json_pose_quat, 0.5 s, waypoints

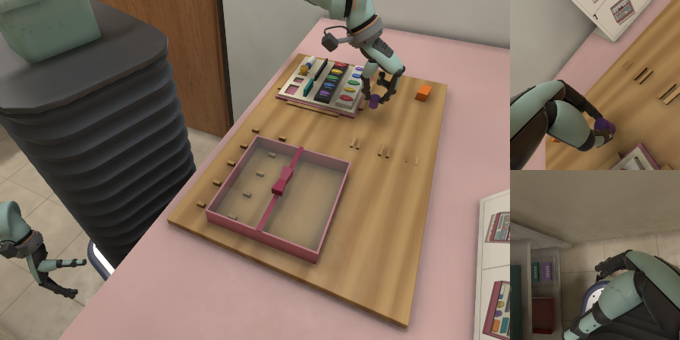R 135 -236 552, 67 57 -47, -5 -60 -80, 81, tips 13 -10 103, 18 89 104, 3 90 105. L 466 383 870, 0 0 -100, -96 -28 0, 8, tips 13 -24 104, 13 -51 105, 6 -37 53. Base. Camera 661 -176 1255, -47 48 -74, 74 68 -2
{"right": {"position": [0.135, -0.236, 0.552], "rotation": [0.409, -0.838, 0.182, -0.312], "gripper": 0.081, "thumb": [0.013, -0.010, 0.103], "index": [0.018, 0.089, 0.104], "middle": [0.003, 0.090, 0.105]}, "left": {"position": [0.466, 0.383, 0.870], "rotation": [0.000, -0.800, 0.600, 0.000], "gripper": 0.008, "thumb": [0.013, -0.024, 0.104], "index": [0.013, -0.051, 0.105], "middle": [0.006, -0.037, 0.053]}, "base": [0.000, 0.000, 0.000]}

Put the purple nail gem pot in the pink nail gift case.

{"right": {"position": [0.136, -0.236, 0.551], "rotation": [0.410, -0.838, 0.183, -0.311]}, "left": {"position": [0.430, 0.383, 0.887], "gripper": 0.000, "thumb": [0.014, -0.031, 0.102], "index": [0.014, -0.044, 0.103]}}
